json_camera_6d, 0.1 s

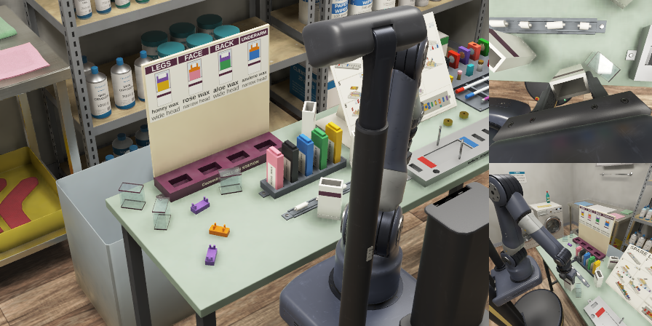R 353 44 1892, -12 74 66, 61 -47 64, 58. Base. Camera 1245, -2 -81 -59
{"arm": {"position": [0.353, 0.044, 1.892], "rotation": [-0.785, -0.483, 0.389, 0.607, -0.473, 0.638], "gripper": 0.058}, "base": [0.000, 0.000, 0.000]}

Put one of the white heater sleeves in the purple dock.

{"arm": {"position": [0.350, 0.021, 1.877], "rotation": [-0.780, -0.488, 0.392, 0.614, -0.474, 0.631], "gripper": 0.048}, "base": [0.000, 0.000, 0.000]}
